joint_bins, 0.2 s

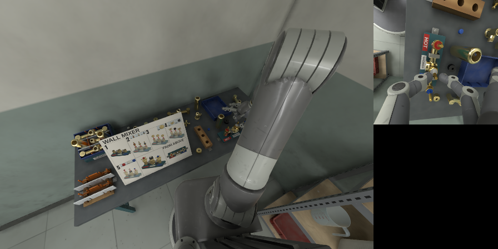R joints 25 24 -11 117 13 42 -91, 495 -248 134, 17 8 -98, 88 43 19, 14, tips 0 -19 175, 30 124 157, 0 18 178, -30 125 157. Torso joints 809. Camera 14 147 820, 59 -8 -80, -13 -99 0

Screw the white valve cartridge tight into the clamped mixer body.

146 135 146 115 108 147 59 22 128 128 128 128 128 128 128 128 128 128 128 128 128
